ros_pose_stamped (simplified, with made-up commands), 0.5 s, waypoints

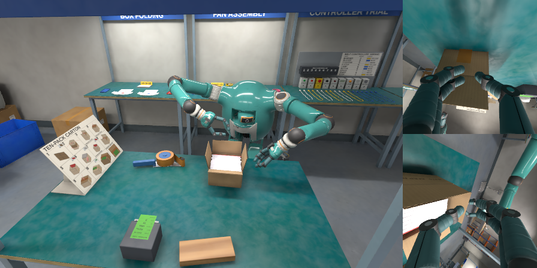R 513 -27 246, -13 84 -53, -44 44 79, 21, tips 0 -19 146, 12 18 146, -12 19 147. L 586 170 134, 4 -64 -77, 98 16 -9, 18, tips 0 18 146, 12 -17 147, -12 -17 147. Base. Camera 1510 233 765, -82 -33 -46, -37 93 -1
right_pose: {position: {x: 0.5126, y: -0.0275, z: 0.2464}, orientation: {x: -0.228, y: 0.846, z: 0.480, w: 0.054}}
right_gripper: {position: 0.0207}
right_thumb: {thumb_x: 0.0000, thumb_y: -0.0193, thumb_z: 0.1456}
right_index: {index_x: 0.0115, index_y: 0.0185, index_z: 0.1465}
right_middle: {middle_x: -0.0115, middle_y: 0.0186, middle_z: 0.1467}
left_pose: {position: {x: 0.5863, y: 0.1695, z: 0.1340}, orientation: {x: 0.596, y: 0.726, z: -0.250, w: 0.234}}
left_gripper: {position: 0.0177}
left_thumb: {thumb_x: 0.0000, thumb_y: 0.0178, thumb_z: 0.1456}
left_index: {index_x: 0.0115, index_y: -0.0173, index_z: 0.1466}
left_middle: {middle_x: -0.0115, middle_y: -0.0166, middle_z: 0.1470}
base: {forward: 0.0000, left: 0.0000, turn_left: 0.000}

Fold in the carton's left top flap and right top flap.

right_pose: {position: {x: 0.5578, y: -0.0806, z: 0.2396}, orientation: {x: 0.025, y: 0.889, z: 0.451, w: -0.075}}
right_gripper: {position: 0.0113}
right_thumb: {thumb_x: 0.0000, thumb_y: -0.0128, thumb_z: 0.1439}
right_index: {index_x: 0.0115, index_y: 0.0144, index_z: 0.1457}
right_middle: {middle_x: -0.0115, middle_y: 0.0132, middle_z: 0.1460}
left_pose: {position: {x: 0.6044, y: 0.1499, z: 0.1451}, orientation: {x: 0.594, y: 0.744, z: -0.193, w: 0.237}}
left_gripper: {position: 0.0092}
left_thumb: {thumb_x: 0.0000, thumb_y: 0.0115, thumb_z: 0.1440}
left_index: {index_x: 0.0115, index_y: -0.0125, index_z: 0.1455}
left_middle: {middle_x: -0.0115, middle_y: -0.0122, middle_z: 0.1456}
base: {forward: 0.0000, left: 0.0001, turn_left: 0.000}
